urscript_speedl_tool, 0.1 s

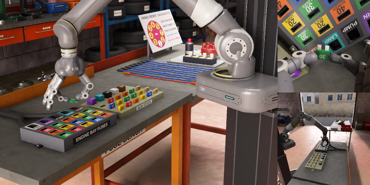R -265 501 1562, 0 100 0, -94 0 -34, 23, tips 0 -26 158, 30 95 176, 0 20 160, -30 101 174. Base. Camera 563, 0 29 96, 100 2 0

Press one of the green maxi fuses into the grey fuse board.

speedl(in_tool([-0.176, -0.057, 0.044, -0.04, -0.01, 0.44]), a=5)
rq_move(242)
set_thumb([0.000, 0.000, 0.000])
set_index([0.000, 0.000, 0.000])
set_middle([0.000, 0.000, 0.000])
set_ring([0.000, 0.000, 0.000])
set_base([0.000, 0.000, 0.00])
